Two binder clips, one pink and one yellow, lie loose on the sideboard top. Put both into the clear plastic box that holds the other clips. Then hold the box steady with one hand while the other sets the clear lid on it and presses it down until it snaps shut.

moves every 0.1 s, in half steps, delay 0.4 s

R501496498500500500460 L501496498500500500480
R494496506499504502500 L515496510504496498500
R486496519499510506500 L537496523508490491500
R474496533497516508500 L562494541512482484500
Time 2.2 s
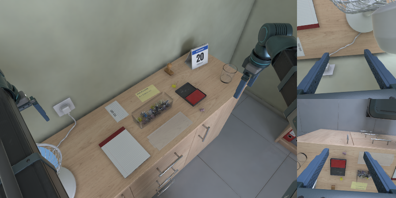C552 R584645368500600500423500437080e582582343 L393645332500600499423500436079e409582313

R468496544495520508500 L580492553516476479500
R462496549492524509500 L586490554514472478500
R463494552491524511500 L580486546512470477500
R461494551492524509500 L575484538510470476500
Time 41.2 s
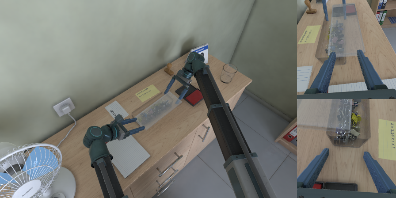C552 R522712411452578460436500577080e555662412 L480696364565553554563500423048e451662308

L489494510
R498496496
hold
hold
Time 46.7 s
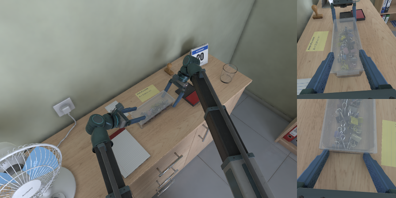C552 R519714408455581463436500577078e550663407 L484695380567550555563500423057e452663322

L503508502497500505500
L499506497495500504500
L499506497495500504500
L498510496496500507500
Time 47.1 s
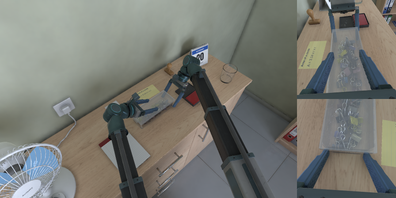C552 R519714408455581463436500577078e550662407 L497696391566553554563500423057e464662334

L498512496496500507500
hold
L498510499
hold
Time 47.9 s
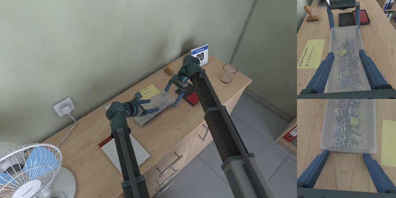C552 R519714408456582463436500577078e550662407 L498698391564556552564500423057e465662335

R502496501
R508496505
R519496514 L500508500
R525498520 L500506500498500503500
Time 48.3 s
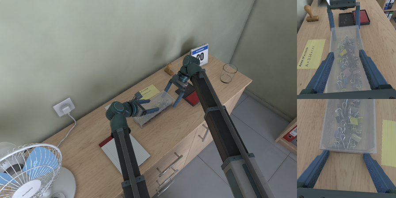C552 R519714408456582463436500577078e550662407 L498698391564556553564500423057e465662335

R527494524498500503500 L500500500500500500500
R531484526493500507500 L498490499502500497500
R532474525492500516500 L498476496507500493500
R528464520495502523500 L494464491510500488500
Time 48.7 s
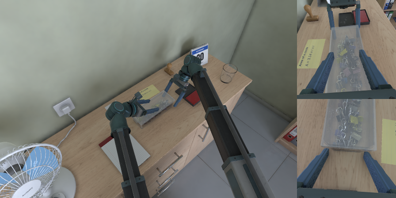C552 R520713410455581463436500577080e551662408 L498698391564556552564500423057e465662335

R524458515497506527500 L486454484512500484500
R519458514501508529500 L476452478515500483500
R516456512502508530500 L467452470515500483500
R517454511502508530500 L462454467512500484500
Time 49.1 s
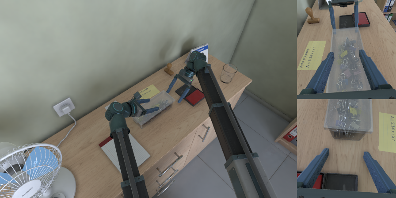C552 R526711415450577460436499577080e559663415 L497696392566553554564500423057e464663334

R517456511500506526500 L464462468510500488500
R515460510501504522500 L467470470508500491500
R507470507500504514500 L478478479506500494500
R502482501500502507500 L490488489
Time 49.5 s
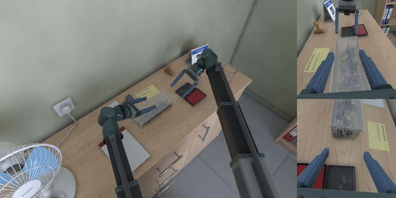C552 R531704419434565463442486580080e572663417 L493687388571539559564500423057e458663328

hold
hold
hold
hold
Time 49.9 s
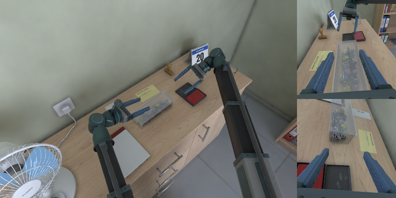C552 R534697421423554466448477582080e581663417 L486682382574530561564500423057e451663321

hold
hold
L499494497
R499496497
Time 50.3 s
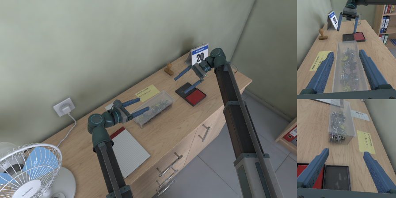C552 R534696421422553466448477582080e581663417 L486682382574530561564500423057e451663321

hold
hold
L499496497
hold
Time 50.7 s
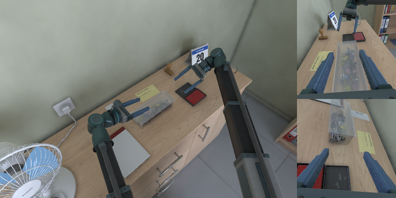C552 R534696421422553466448477582080e581663417 L486682382574530561564500423057e451663321

done
